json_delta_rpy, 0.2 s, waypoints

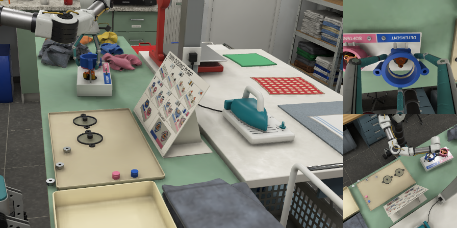R 567 -31 133, 0 0 -100, -71 -70 0, 88, tips 0 -48 199, 45 27 199, -44 27 199. Base. Camera 61 -1924 752, 41 82 -40, 91 -42 7

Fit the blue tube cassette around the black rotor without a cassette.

{"arm": {"position": {"x": -0.1, "y": -0.1, "z": -1.4}, "grip": 0.42, "thumb": {"thumb_x": 0.0, "thumb_y": 6.3, "thumb_z": -0.1}, "index": {"index_x": -12.5, "index_y": -4.9, "index_z": -1.0}, "middle": {"middle_x": 11.9, "middle_y": -4.4, "middle_z": -0.9}}, "base": {"forward": 0.1, "left": 0.1, "turn_left": 0.0}}
